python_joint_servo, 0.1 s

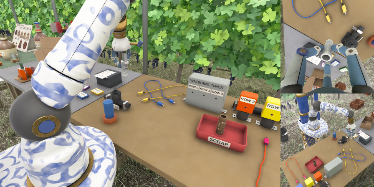R joints 19 40 62 91 -42 61 -126, 554 207 183, 18 9 -98, -98 5 -17, 20, tips 0 -18 146, 17 10 146, -15 9 146. Torso joints 449. Base. Camera -49 -339 462, 70 52 -48, 59 -81 -2
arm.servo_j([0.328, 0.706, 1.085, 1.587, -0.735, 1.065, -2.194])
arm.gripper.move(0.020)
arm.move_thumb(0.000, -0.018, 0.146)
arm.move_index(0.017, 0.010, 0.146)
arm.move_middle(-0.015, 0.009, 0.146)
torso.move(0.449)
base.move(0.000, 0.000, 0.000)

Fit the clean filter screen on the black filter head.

arm.servo_j([0.476, 0.632, 1.216, 1.788, -0.698, 1.034, -2.283])
arm.gripper.move(0.006)
arm.move_thumb(0.000, -0.004, 0.139)
arm.move_index(-0.001, 0.000, 0.136)
arm.move_middle(0.002, -0.001, 0.135)
torso.move(0.450)
